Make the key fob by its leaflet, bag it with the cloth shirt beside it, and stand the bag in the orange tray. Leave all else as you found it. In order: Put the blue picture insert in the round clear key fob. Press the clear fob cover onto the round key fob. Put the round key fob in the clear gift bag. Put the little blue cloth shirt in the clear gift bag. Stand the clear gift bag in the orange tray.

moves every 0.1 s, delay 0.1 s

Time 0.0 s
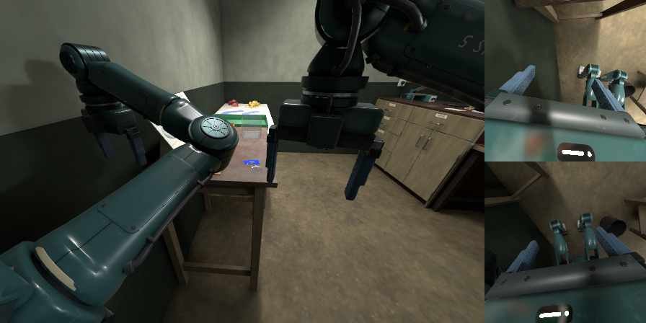C528 R525544308500600500593500464110e589517278 L422553349500600500593500464110e485532324 E521529

hold
R500498500 L500498500
R500493500e500493500 L500493500e500493500
R500486500e500486500 L500486500e500486500
R500480500e500480500 L500480500e500480500
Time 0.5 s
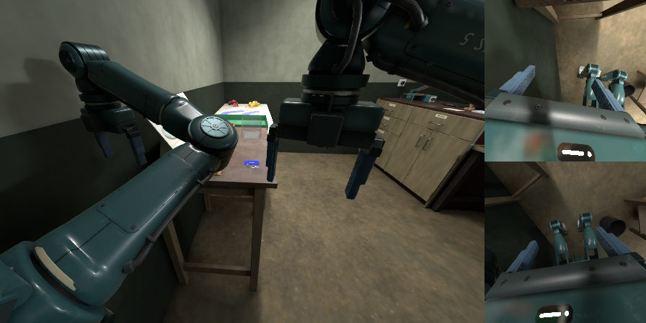C528 R525544308500600500593500464110e588518278 L422553349500600500593500464110e485532324 E521529

R500475500e499477500 L500475500e499477500
R500473500e498476500 L500473500e499475500
R499476500e499477500 L500477500e500477500
R500478500e500478500 L500478500e500478500
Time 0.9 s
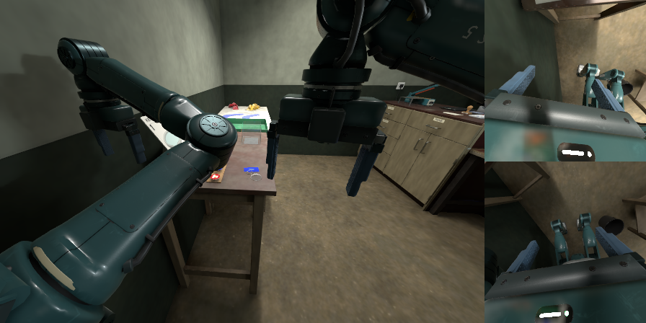C528 R525542308500600500593500464110e588517278 L422551349500600500593500464110e484532324 E521529

R500479500e500478500 L500478500e500478500
R500479500e500479500 L500479500e500479500
R500480500e500479500 L500480500e500480500
R500479500e500479500 L500480500e500479500
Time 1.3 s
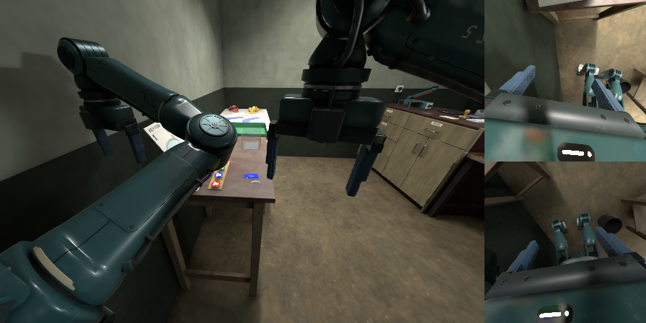C528 R525542308500600500593500464110e588517278 L422551349500600500593500464110e484532324 E521529

R500479500e500479500 L500479500e500479500
R500480500e501480500 L500480500e500480500
R500480500e501480500 L500480500e500480500
R500482500e501480500 L500482500e501481500
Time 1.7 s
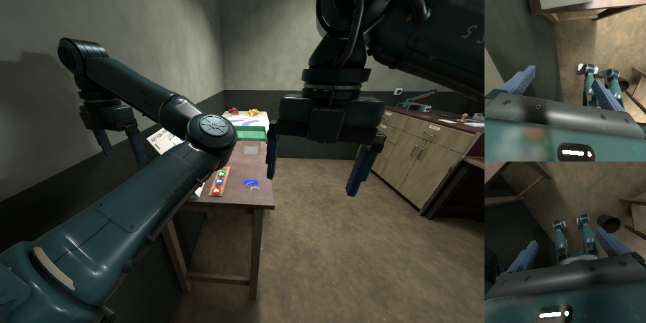C528 R525542308500600500593500464110e588516278 L422551349500600500593500464110e484531324 E521529

R500487500e502483500 L500487500e502484500
R500495500 L500495500
hold
hold
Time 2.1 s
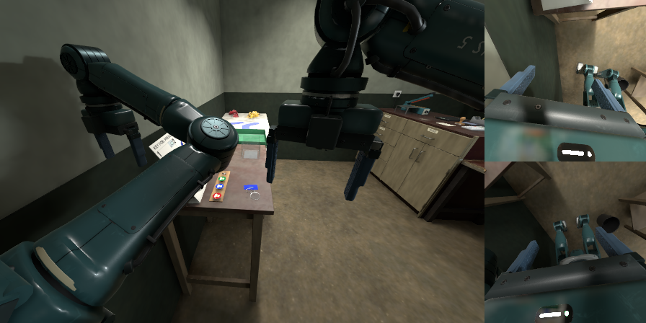C528 R525545308500600500593500464110e589517278 L422553349500600500593500464110e485532324 E521528

L500498500
hold
hold
B505499500
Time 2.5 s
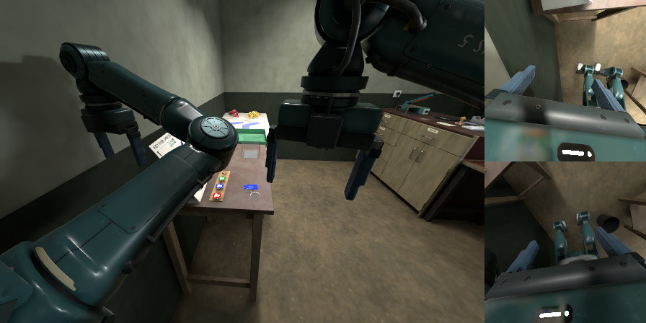C528 R525544308500600500593500464110e589517278 L422553349500600500593500464110e485532324 E521529

B514497500
R501500501 B526494500
B536491500
B546489500
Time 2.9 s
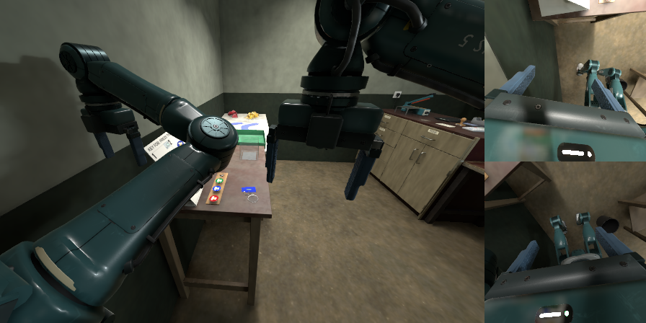C528 R525544308500600500593500464110e588517277 L422553349500600500593500464110e484532322 E521528

B553488500
B560487500
B563486501
B565485501
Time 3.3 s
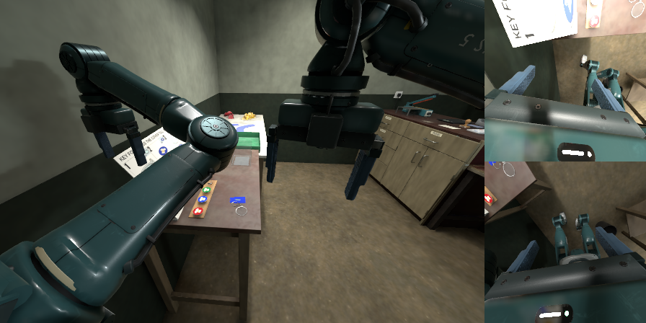C528 R525544308500600500593500464110e587517275 L422553349500600500593500464110e483532321 E521528

B567484500
B565485500
B561486500
B554488500
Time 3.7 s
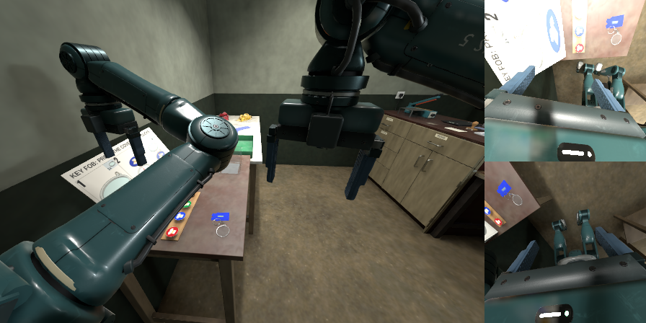C528 R525544308500600500593500464110e586517275 L422553349499600500593501464110e482532321 E521529

B548489500
B540491500
B531493500
B519496500
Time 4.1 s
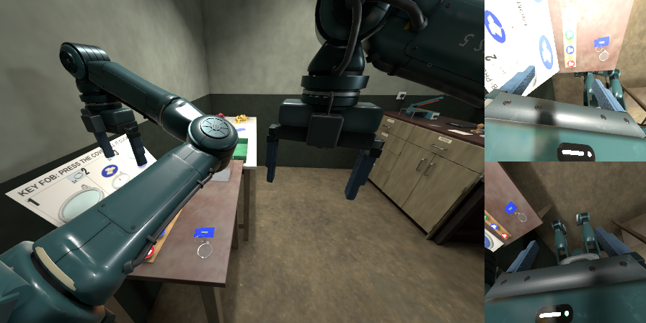C528 R525544308500600500593500464110e587517276 L422553349499600500593501464110e483532322 E521529

B508498501
B502498503
B501497507
B503494512
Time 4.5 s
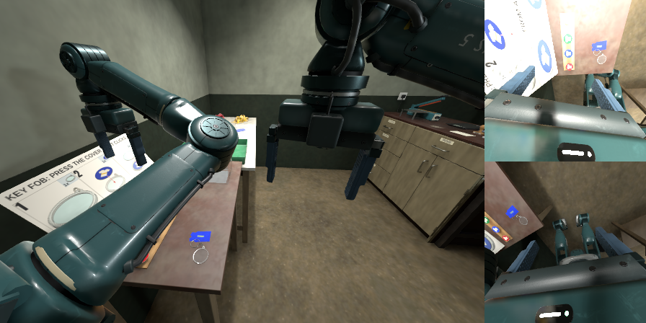C528 R525544308500600500593500464110e589517278 L422553349500600500593500464110e485532324 E521529

B505491518
B506488524
B508486530
B509484536
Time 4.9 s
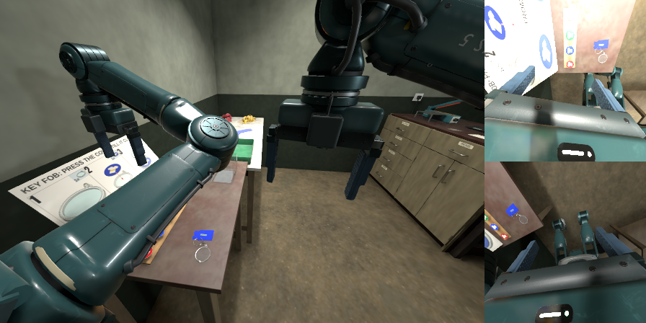C528 R525544308500600500593500464110e588517277 L422553349500600500593500464110e485532324 E521529

B510482540
B511479545
B513477550
B514475556
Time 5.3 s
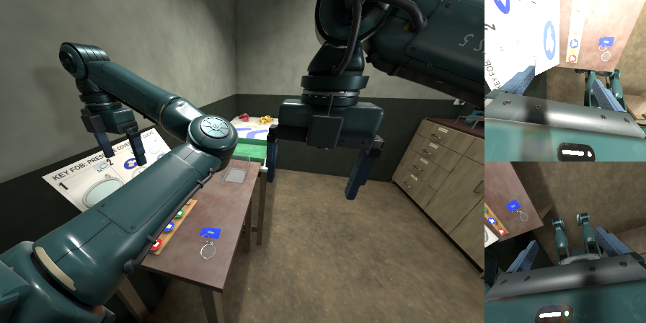C528 R525544308500600500593500464110e588517276 L422553349500600500593500464110e485532324 E521529

B515473559
B516471563
B517470567
B518469570
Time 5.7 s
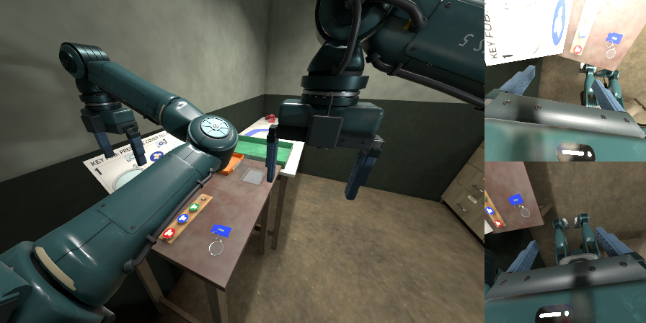C528 R525544308500600500593500464110e588517276 L422553349500600500593500464110e485532324 E521529

B519467573
B520465577
B521464579
B521464581
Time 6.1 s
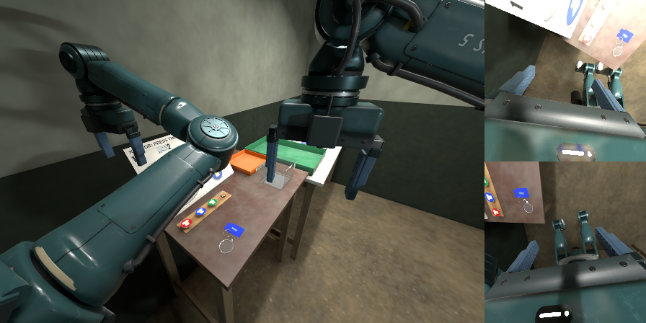C528 R525544308500600500593500464110e589517278 L422553349500600500593500464110e485532324 E521529

B522463584
B523462586
B523461587
B523460587
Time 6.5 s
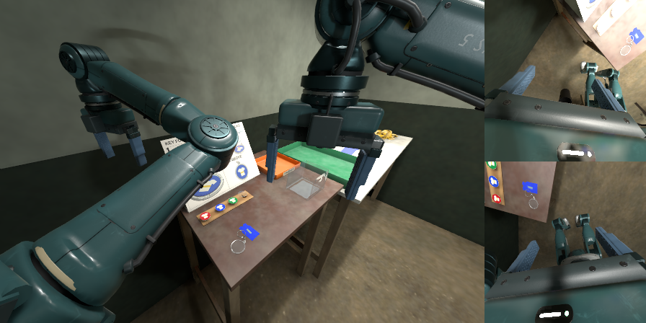C528 R525544308500600500593500464110e588517275 L422553349500600500593500464110e485532324 E521528

B523461587
B523461588
B523461588
B523461588
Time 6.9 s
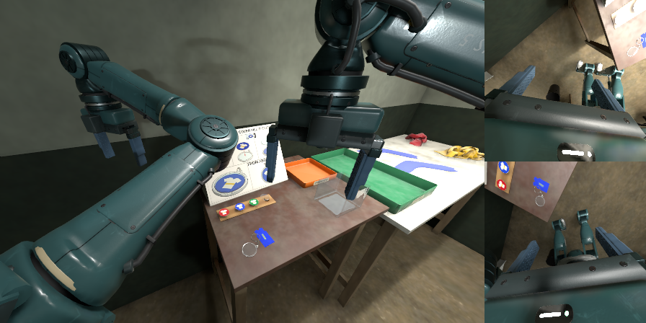C528 R525544308500600500593500464110e588517275 L422553349500600500593500464110e485532324 E521529

B523462585
B523461586
B522463582
B521464581
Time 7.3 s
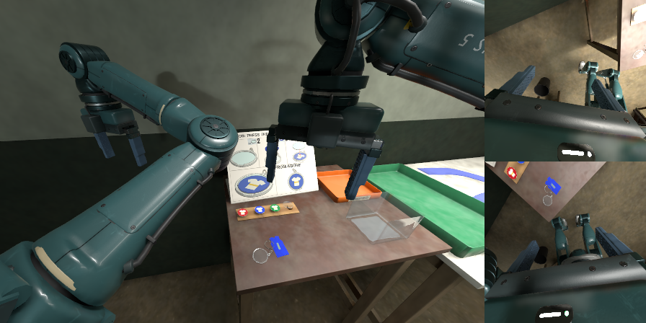C528 R525544308500600500593500464110e588517275 L422553349500600500593500464110e485532324 E521529

B520465579
B519466576
B519467574
B518468570
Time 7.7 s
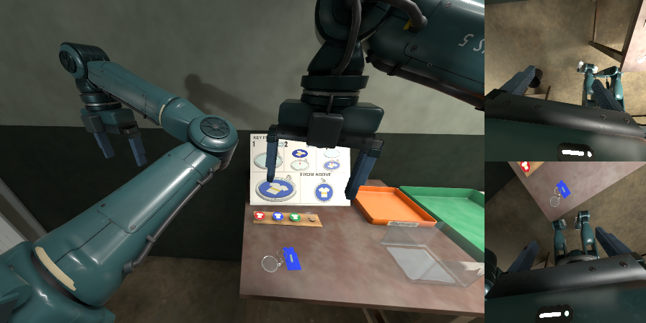C528 R525544308500600500593500464110e588517276 L422553349500600500593500464110e485532324 E521529

B517470566
B516472562
B515474558
B513476552
